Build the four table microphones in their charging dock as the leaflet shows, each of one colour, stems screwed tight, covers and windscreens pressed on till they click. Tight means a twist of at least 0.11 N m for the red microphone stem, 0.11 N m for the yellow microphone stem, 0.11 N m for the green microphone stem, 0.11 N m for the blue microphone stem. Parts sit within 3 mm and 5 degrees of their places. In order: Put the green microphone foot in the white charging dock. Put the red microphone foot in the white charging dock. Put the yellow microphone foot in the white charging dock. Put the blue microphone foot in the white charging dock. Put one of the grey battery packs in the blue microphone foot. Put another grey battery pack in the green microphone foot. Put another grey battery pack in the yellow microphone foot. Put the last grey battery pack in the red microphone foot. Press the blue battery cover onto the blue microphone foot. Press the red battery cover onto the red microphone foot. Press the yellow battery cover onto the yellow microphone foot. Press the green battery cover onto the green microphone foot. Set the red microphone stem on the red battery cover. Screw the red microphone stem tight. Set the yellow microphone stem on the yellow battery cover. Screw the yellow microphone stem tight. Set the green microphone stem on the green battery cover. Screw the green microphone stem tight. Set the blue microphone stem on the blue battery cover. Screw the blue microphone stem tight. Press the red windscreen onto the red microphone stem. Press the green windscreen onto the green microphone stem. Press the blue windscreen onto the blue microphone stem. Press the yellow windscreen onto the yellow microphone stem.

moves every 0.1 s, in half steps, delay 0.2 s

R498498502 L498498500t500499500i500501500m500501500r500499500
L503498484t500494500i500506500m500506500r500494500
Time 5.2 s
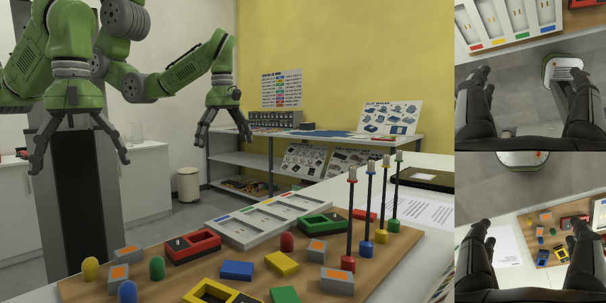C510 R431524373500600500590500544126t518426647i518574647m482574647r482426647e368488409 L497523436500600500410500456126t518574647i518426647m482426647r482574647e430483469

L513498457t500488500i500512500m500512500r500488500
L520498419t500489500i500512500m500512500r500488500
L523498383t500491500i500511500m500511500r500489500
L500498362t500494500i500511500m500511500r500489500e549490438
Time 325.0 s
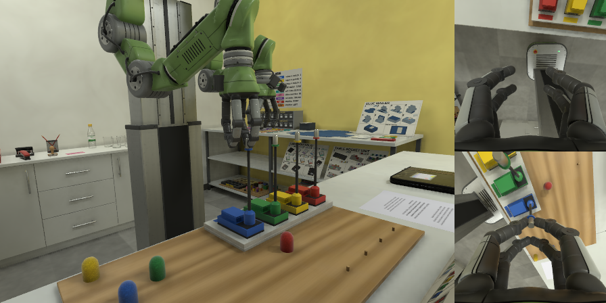C510 R506518390500600500501500400005t519491646i518513646m482505645r482495645e448482434 L531516484500600500428500431049t518533647i518468647m482468647r482532647e484472542

hold
hold
R498498500500498500500t500517492i500476488m500479488r500521488
R498498498500494500500t500506498i500491497m500492497r500508497
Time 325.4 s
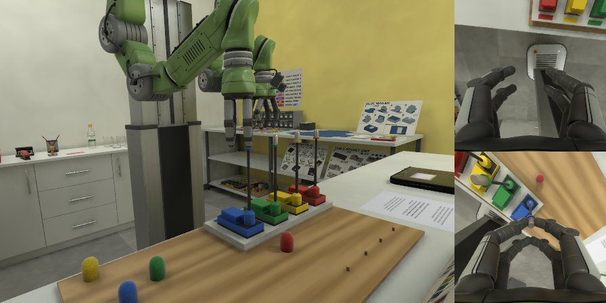C510 R506518391500600500489499401005t519491646i518513646m482505645r482495645e448483434 L531516484500600500428500431049t518533647i518468647m482468647r482532647e484472542

R498500498500488500500t500499500i500501500m500501500r500499500
R498500496500474500500t500499500m500501500r500499500
R499500492500438500500t500499499i500502499m500502499r500499499
R501500486500402500500t500498499i500502499m500502499r500498499
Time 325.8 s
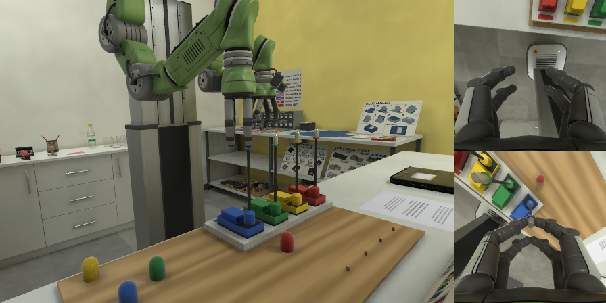C510 R506518390500600500498500400009t519489647i518514646m482507646r482493646e448482434 L531516484500600500428500431049t518533647i518468647m482468647r482532647e484472542

R505500482500382500500t500495499i500505500m500507500r500493500
R509500483500378500500t500494500i500506501m500508501r500492501
R513500487500378500500t500496500i500503501r500493501
R515500491500378500500i500500501m500504501r500495501e508474495 Le500502500
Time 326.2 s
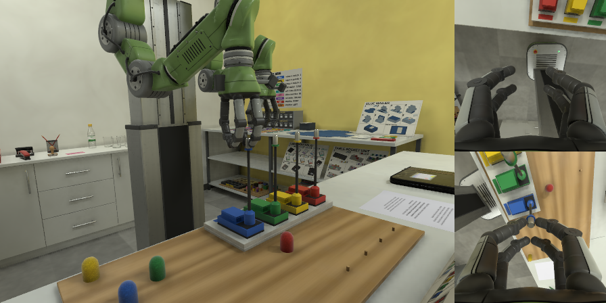C510 R506518388500600500560500420016t519486646i518517646m482511645r482490646e449479433 L531516483500600500428500431049t518533647i518468647m482468647r482532647e484472542

R516498495500378500500i500497500
R518498499500378498500
R518498501500378498500
R518498505498380500500m500501500
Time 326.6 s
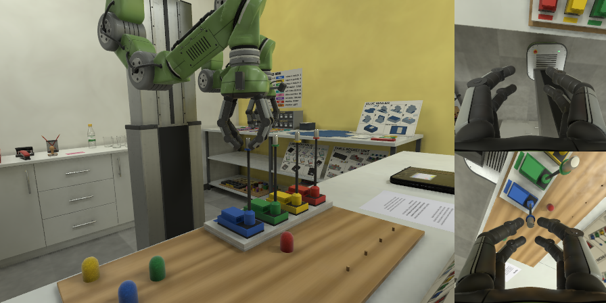C510 R510518386500600500600500494019t519483646i518518647m482516646r482484647e451474431 L531516483500600500428500431049t518533647i518468647m482468647r482532647e484472542

R515498509498380500500
R513500513500378500500
R509500517500378500500
R507500519500378500500
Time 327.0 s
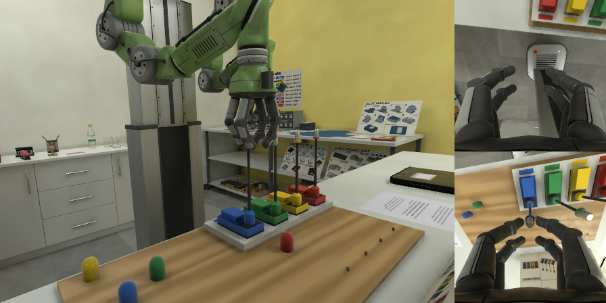C510 R513518387500600500570500572018t519483646i518517647m482517646r482483647e453471431 L531516483500600500428500431049t518533647i518468647m482468647r482532647e484472542

R502500520500380500500
R499498518500378500500
R493498517500378500500
R491498517500378500500
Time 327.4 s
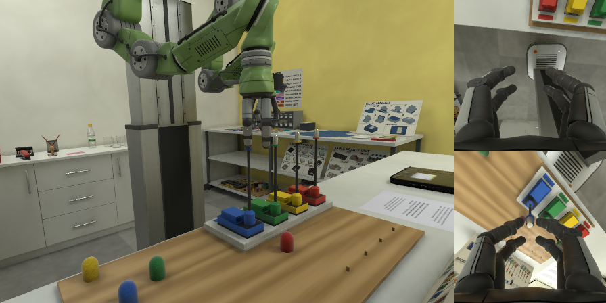C510 R515518391499600500479500598018t519483646i518517647m482517646r482483647e451467433 L531516483500600500428500431049t518533647i518468647m482468647r482532647e484472542

R487500515500378500500e483494511
R485500513500378500500e483502511
R481500509500378500500e483502511
R482500505500378500500e485504509
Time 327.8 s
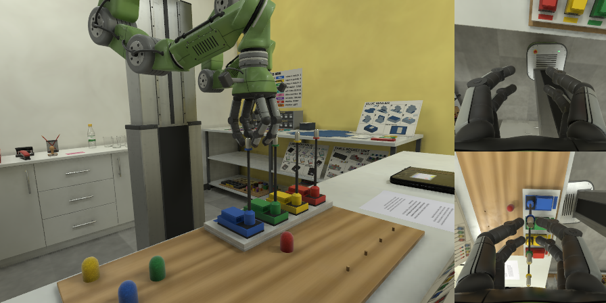C510 R513518394499600500418500557018t519483646i518517647m482517646r482483647e448466435 L531516484500600500428500431049t518533647i518468647m482468647r482532647e484472542

R480500500500378500500e485500507
R480500496500378500500e487502507
R483498493500378500500e492500505
R485500491500378500500e494498502
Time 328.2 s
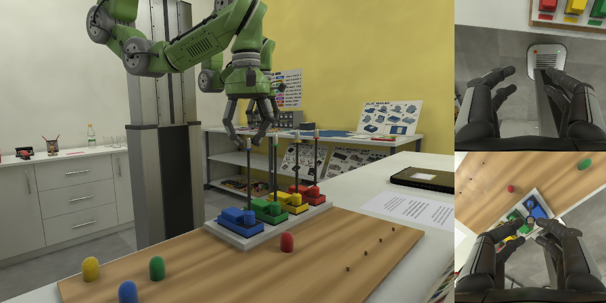C510 R509518395500600500404500474018t519483646i518517647m482517646r482483647e445466437 L531516484500600500428500431049t518533647i518468647m482468647r482532647e484472542

R487498487500378500500e498500500
R489500485500386500500
R495500490500426500500
hold
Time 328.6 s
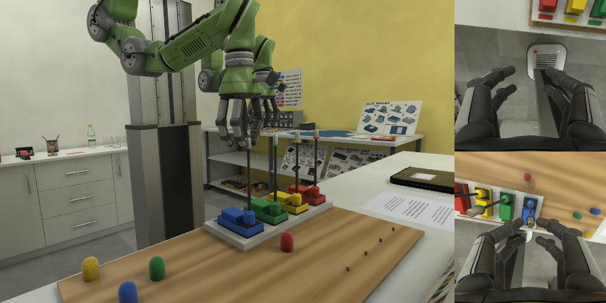C510 R506518392500600500457500410018t519483646i518517647m482517646r482483647e444466437 L531516484500600500428500431049t518533647i518468647m482468647r482532647e484472542

hold
R500498500498500500500
hold
hold
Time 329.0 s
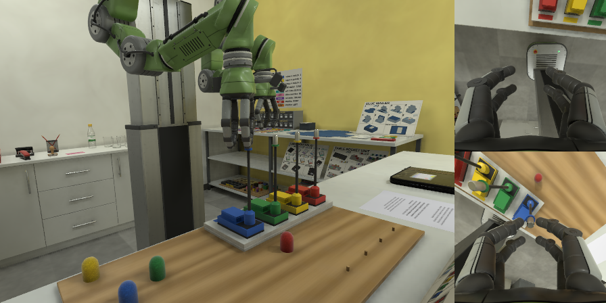C510 R506518391500600500478500402018t519483646i518517647m482517646r482483647e444465437 L531516483500600500428500431049t518533647i518468647m482468647r482532647e484472542

Rt500501500i500497500m500498500r500503500
R500500502500502500500t500504500i500495500m500496500r500505500
Rr500505500
Rt500504501i500495500m500496500r500505500
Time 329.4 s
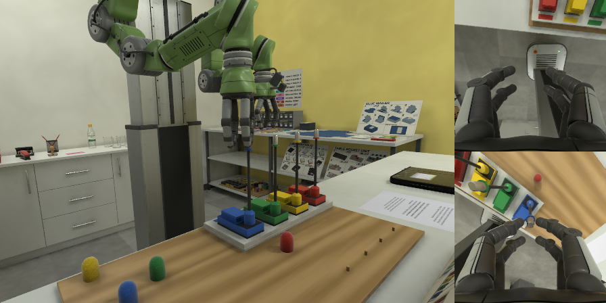C510 R506518391500600499478500402015t519484646i518515647m482515646r482485647e444465437 L531516484500600500428500431049t518533647i518468647m482468647r482532647e484472542

Rt500504501i500500499m500496501r500505500
Rt500504501i500501500m500496501r500505500
Rt499500500m500495500r500506500
Rm500494500r500505500
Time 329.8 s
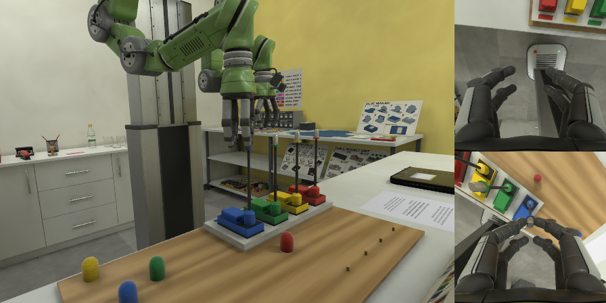C510 R506518391500600499478500403010t519489647i518515647m482511647r482491647e444465437 L531516483500600500428500431049t518533647i518468647m482468647r482532647e484472542

Rt500506497i500493497m500493497r500506497
Rt500515494i500481492m500482491r500517491
Rt500523489i500471484m500473482r500527482
Rt500523488i500468482m500471481r500529481
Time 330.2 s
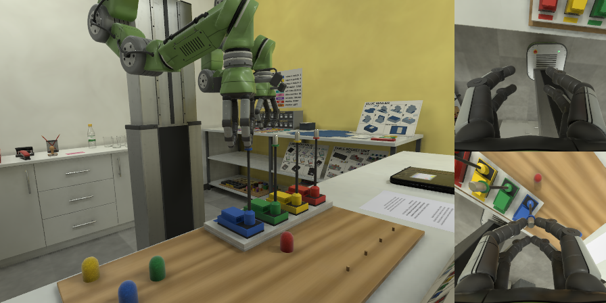C510 R506518392500600500478500403006t518491646i518513646m482506646r482495646e444465437 L531516483500600500428500431049t518533647i518468647m482468647r482532647e484472542

R498498500500504500500
R500498500500510500500
R502498502500526500500
R502498506500544500500
R505498510500576500500 Le500494502
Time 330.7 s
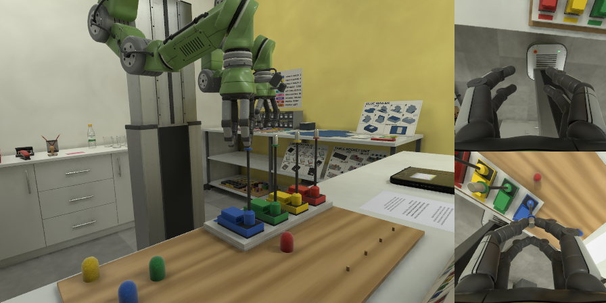C510 R506518392500600500469500405005t518492646i518513646m482505645r482496645e444466437 L531516484500600500428500431049t518533647i518468647m482468647r482532647e484472542

R509498513500602500500
R513498513500616500500
R515498511500620500500
R518500505500620500500
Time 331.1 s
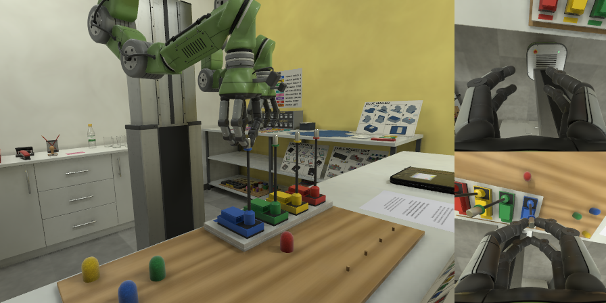C510 R508518394499600500418499443005t518492646i518513646m482505645r482496645e445469437 L531516484500600500428500431049t518533647i518468647m482468647r482532647e484472542

R518500501500620498500
R516498499500620498500
R514498495500620500500
R515500491500620500500
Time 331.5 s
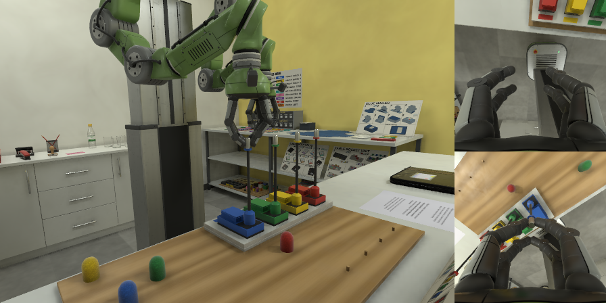C510 R511518394500600500401500514005t518492646i518513646m482505645r482496645e448473435 L531516483500600500428500431049t518533647i518468647m482468647r482532647e484472542

R513500489500620500500
R509498487500620500500
R505500484500620500500
R501500484500618500500e511510489
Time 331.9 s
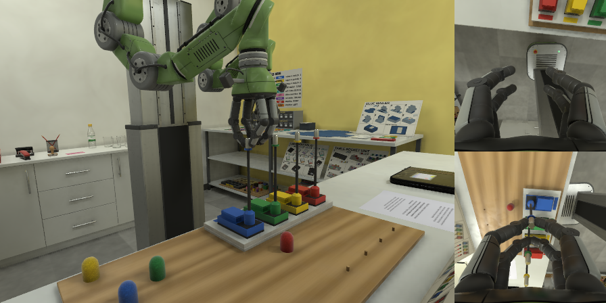C510 R514518392500600500446500584005t518492646i518513646m482505645r482496645e452477432 L531516483500600500428500431049t518533647i518468647m482468647r482532647e484472542

R497500484500618500500e507504492
R493500483500620500500e502502494
R489500485500620500500e500502496
R487498487500620498500e496500498
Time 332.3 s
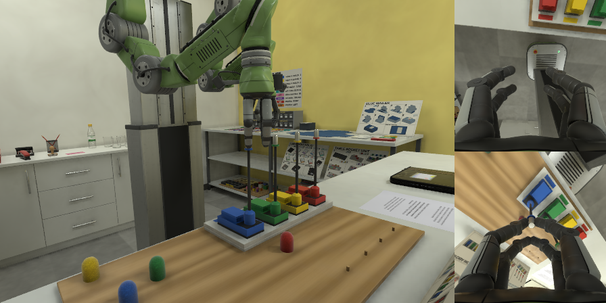C510 R514518388500600500537500593005t518492646i518513646m482505645r482496645e454479430 L531516483500600500428500431049t518533647i518468647m482468647r482532647e484472542

R485498491500620498500e494502502
R483500493500620500500e492502503
R482500497500620500500e490502505
R482498501500620500500e487500507
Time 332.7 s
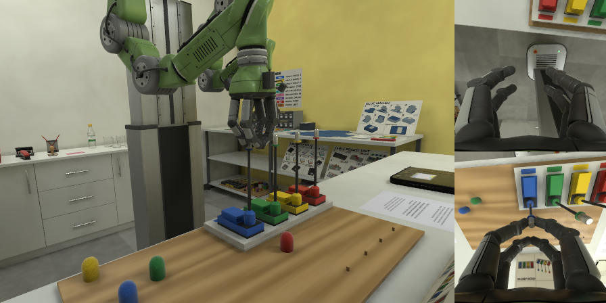C510 R511519386500600500594500533005t518492646i518513646m482505645r482496645e453479430 L531516483500600500428500431049t518533647i518468647m482468647r482532647e484472542

R482498503500618500500e487502509
R481500507500618500500e485502509
R483500509500620500500e485500511
R487500513500620500500e487504509
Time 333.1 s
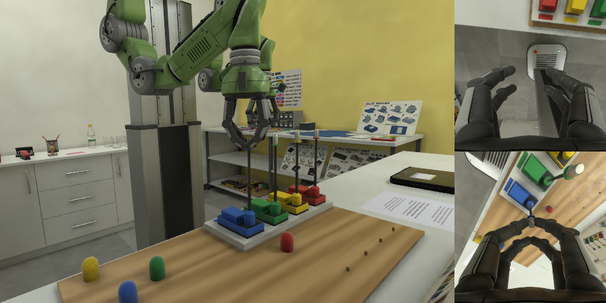C510 R508519386500600500592500461005t518492646i518513646m482505645r482496645e450479432 L531516483500600500428500431049t518533647i518468647m482468647r482532647e484472542

R491498515500620500500
R495498518500620500500
R497500518500612500500
R499500512500574498500
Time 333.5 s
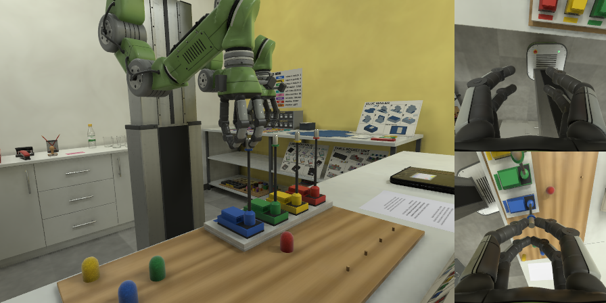C510 R506519390500600500521500402005t518492646i518513646m482505645r482496645e448481434 L531516484500600500428500431049t518533647i518468647m482468647r482532647e484472542

hold
hold
hold
Rt500511495i500483493m500485492r500515492
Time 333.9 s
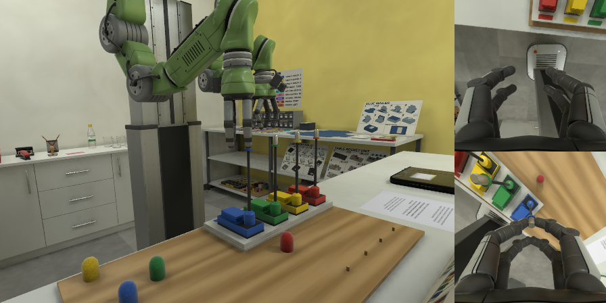C510 R506519391500600500489500401005t518492646i518513646m482505645r482496645e448483434 L531516484500600500428500431049t518533647i518468647m482468647r482532647e484472542

R500498500500496500500t499500500i500499500m500499500r500501500
R500500498500488500500t500499500i500501500m500501500r500499500
R498500496500474500500t500499500i500502500m500501500r500499500
R499500490500438500500t501499499i500502499m500501499r500498499
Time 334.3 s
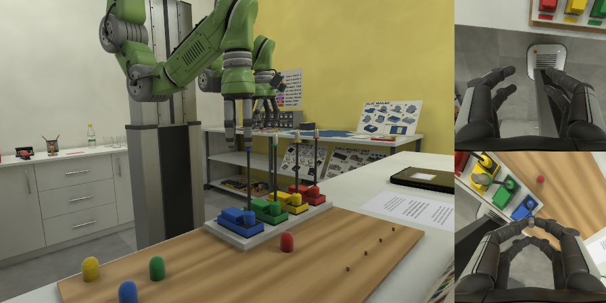C510 R506519391500600500495500400009t518489647i518515647m482507646r482494646e448483434 L531516484500600500428500431049t518533647i518468647m482468647r482532647e484472542

R501500484500402502500t500498499i500502499m500502499r500498499
R505500482500382500500t500494499i500505500m500508500r500491500
R509500485500378500500t500493500i500504501m500508501
R511500487500378500500t500496500i500502500r500492501
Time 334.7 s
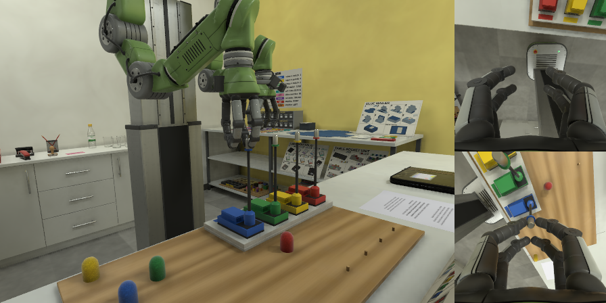C510 R506519388500600500550500414014t518487646i518517646m482510645r482491645e449481433 L531516483500600500428500431049t518533647i518468647m482468647r482532647e484472542

R515498491498378500500i500499501
R517498493498378500500i500497500m500502500
R518498497500378500500i500498500
R518498501500378500500t500501501
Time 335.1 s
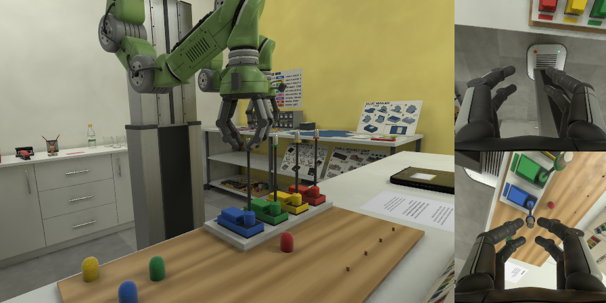C510 R509519386500600500599500483020t518483646i518518647m482516646r482484646e451477432 L531516483500600500428500431049t518533647i518468647m482468647r482532647e484472542

R516498507500378498500
R515500511500380500500
R513500513500380500500
R511500515500378500500
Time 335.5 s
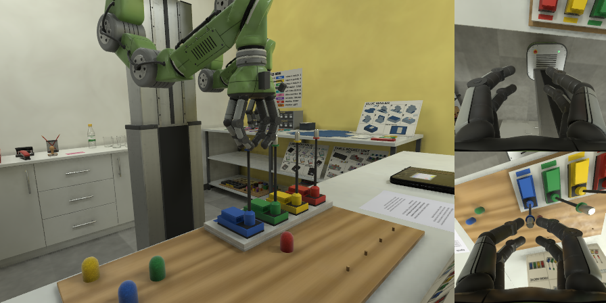C510 R513519387500600500577500564018t518483647i518517646m482517646r482483646e453473431 L531516483500600500428500431049t518533647i518468647m482468647r482532647e484472542

R505500516500378500500
R502498520500378500500
R498498520500380498500
R495498520500378498500
